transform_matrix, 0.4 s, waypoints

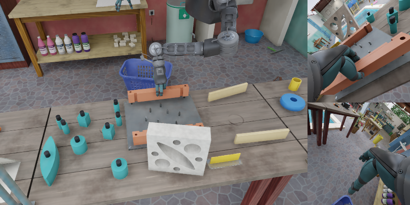R 389 -514 1063, 0 0 -100, 100 0 0, 96, tips 15 -12 123, 21 106 124, 4 106 125, -13 107 122. L 563 406 933, -1 1 -100, -30 -95 -1, 28, tips 15 -24 124, 23 -67 126, 6 -67 125, -10 -43 56. Base. Camera 1009 1282 1721, -32 -68 -66, -90 44 -2
right matrix: 0.000 1.000 -0.001 0.389 1.000 0.000 0.000 -0.514 0.000 -0.001 -1.000 1.063; gripper: 0.096; thumb: 0.015 -0.012 0.123; index: 0.021 0.106 0.124; middle: 0.004 0.106 0.125; ring: -0.013 0.107 0.122
left matrix: 0.954 -0.299 -0.009 0.563 -0.298 -0.954 0.013 0.406 -0.013 -0.010 -1.000 0.933; gripper: 0.028; thumb: 0.015 -0.024 0.124; index: 0.023 -0.067 0.126; middle: 0.006 -0.067 0.125; ring: -0.010 -0.043 0.056
base: 0.000 0.000 0.000

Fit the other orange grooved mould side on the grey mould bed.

right matrix: 0.000 1.000 0.000 0.390 1.000 0.000 0.000 -0.514 0.000 0.000 -1.000 1.063
left matrix: 0.954 -0.300 -0.010 0.564 -0.299 -0.954 0.014 0.406 -0.014 -0.011 -1.000 0.908; gripper: 0.013; thumb: 0.017 -0.051 0.116; index: 0.022 -0.052 0.122; middle: 0.005 -0.056 0.121; ring: -0.010 -0.042 0.056
